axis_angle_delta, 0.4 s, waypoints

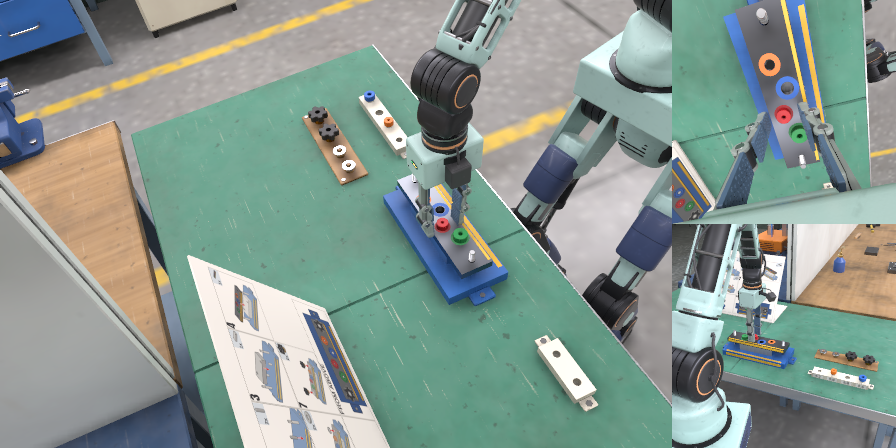R 512 -31 85, 0 0 -100, -97 24 0, 42. Camera 927 397 841, -28 -56 -78, -79 59 -13

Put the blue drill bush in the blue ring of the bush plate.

position: -1.5 -3.8 3.6; rotation: -0.78 0.58 0.22 0.2
